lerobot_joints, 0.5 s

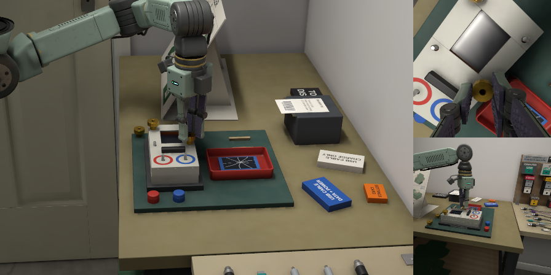R joints -2 103 74 99 74 103 153, 543 -369 100, 0 0 -100, 96 29 0, 22. Torso joints 541. Camera -84 -1502 767, 45 76 -47, 87 -50 2
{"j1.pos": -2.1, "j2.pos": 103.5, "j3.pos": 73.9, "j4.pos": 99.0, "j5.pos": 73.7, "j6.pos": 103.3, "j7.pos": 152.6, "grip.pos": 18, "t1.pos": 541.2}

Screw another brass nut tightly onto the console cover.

{"j1.pos": -3.4, "j2.pos": 108.2, "j3.pos": 77.8, "j4.pos": 99.1, "j5.pos": 69.9, "j6.pos": 98.5, "j7.pos": 109.4, "grip.pos": 31, "t1.pos": 541.6}
